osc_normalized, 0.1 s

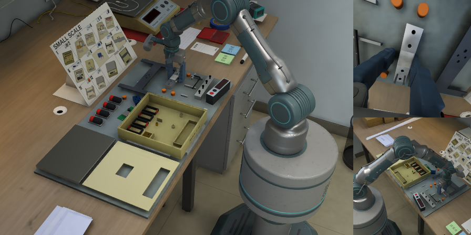R 614 -223 27, 0 0 -100, 100 2 0, 41. Base. Camera -149 1273 1259, 33 -67 -66, -89 -45 1

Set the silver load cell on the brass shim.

[0.002, 0.001, -0.003, 0.000, 0.000, 0.000, 0.98, 0.000, 0.000, 0.000]
